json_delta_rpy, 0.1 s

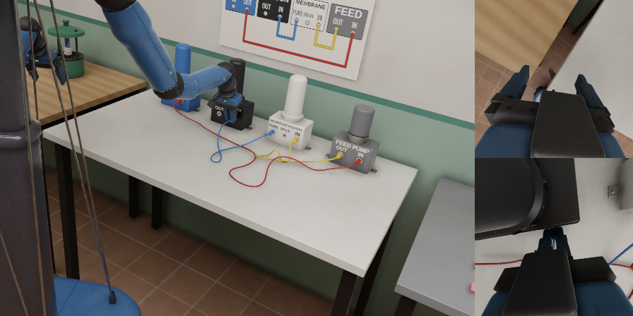R 631 -484 855, 33 -15 -93, -41 -91 0, 14. L 489 180 970, 42 -4 -91, -2 -100 3, 94. Base. Camera -1057 -619 1593, 88 5 -48, 11 -99 10

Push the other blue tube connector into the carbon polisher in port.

{"right": {"position": {"x": 0.8, "y": -0.6, "z": -0.2}, "grip": 0.57}}
